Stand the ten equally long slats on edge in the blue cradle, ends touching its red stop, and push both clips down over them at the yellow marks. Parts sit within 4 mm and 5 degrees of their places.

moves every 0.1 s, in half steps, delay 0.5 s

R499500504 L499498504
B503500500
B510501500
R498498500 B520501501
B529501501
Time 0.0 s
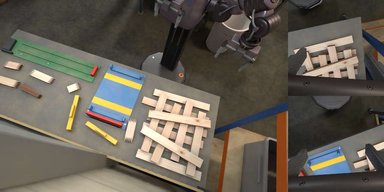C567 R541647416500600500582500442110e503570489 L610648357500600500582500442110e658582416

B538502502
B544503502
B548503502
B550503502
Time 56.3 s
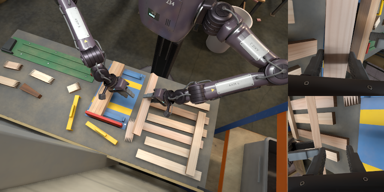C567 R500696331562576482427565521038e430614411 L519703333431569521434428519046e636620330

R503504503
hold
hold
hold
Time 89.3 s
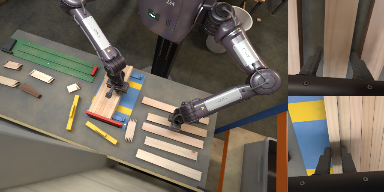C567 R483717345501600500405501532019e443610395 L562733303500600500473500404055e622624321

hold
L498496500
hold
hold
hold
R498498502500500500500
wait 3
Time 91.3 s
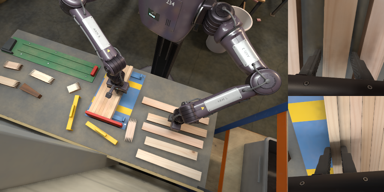C567 R483717345501600500405501532019e443610395 L562733303500600500473500404055e622624321

R497488503 L501488504500500500490
R496476501 L498476502500500500490
R500456500 L497456503498502500500
R504438499499498496500 L493438508498504500500
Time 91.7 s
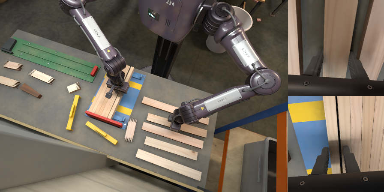C567 R483717344501600500405501532027e443610395 L562733303500600500473500404044e622624321

R513432493496492491500 L483426514492512502500
R518438488494490483512 L468424523486522503500
R525454482493486477500 L449428531479534508500
R528470478494484473500 L437436538474542512500
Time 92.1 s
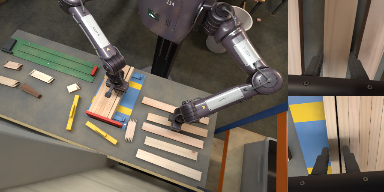C567 R482715344501600500405501532027e443608396 L562730303500600500473500404044e623623322

R531484475493482469500 L429452542473546516500
R531494475493482469500 L428472544476546520500e496496499
R532498477496484470500 L426486546478546521500
R532496479496484470500 L426492548478546523500
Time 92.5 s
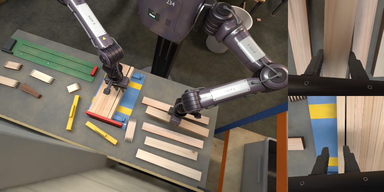C567 R486700342510599497404511526027e440602400 L557713306497600492461491408044e627619323

R530496479496482470500 L427494552481546527500
R530496479498482470500 L425494553483548528500
R530494479499482467500 L425494553486548530500
R529494482500484469500 L429494550488544529500
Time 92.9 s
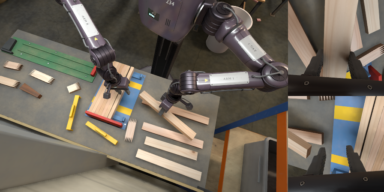C567 R491697336530595496406531514039e437605402 L543705314481596478437471428044e627618324

R527496484500486473500 L436494546489540527500e495512497
R524500489502488479500 L447494540493534524500
R523506495501492485500 L465494526497522517500
R522510499500496492500 L481498516500512510500
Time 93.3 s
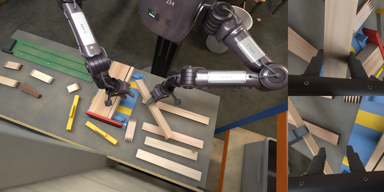C567 R499696330554584501416554500039e439610400 L524704326452585477424447464044e628621325

R519512504 L492498510499506504500
R513512505
R507506505
R503502503500500500500
